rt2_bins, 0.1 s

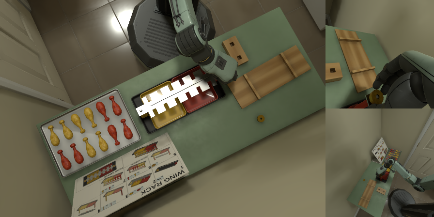R 420 300 1014, 1 0 -100, 8 100 0, 30, tips 19 32 149, 31 81 150, 8 81 150, -14 49 79. Base. Camera 720 199 2028, -11 -5 -99, -31 95 -1

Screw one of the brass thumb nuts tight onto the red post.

0 128 128 128 128 128 153 188 128 128 128 128 128 128 128 128 128 128 128 128 128 128 128
